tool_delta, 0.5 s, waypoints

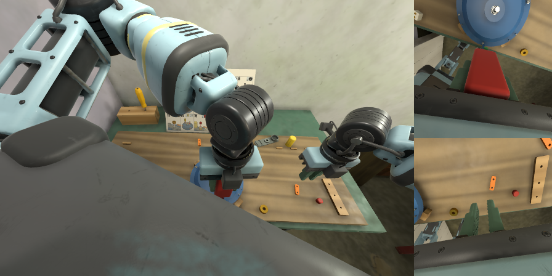R 310 425 203, -1 100 0, 100 1 3, 17. L 39 345 140, -2 100 -6, 100 3 5, 42. Base. Camera 573, 0 77 64, 100 0 0

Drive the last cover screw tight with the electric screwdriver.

R500500501500500500500 L501500515500500500490 B500500500
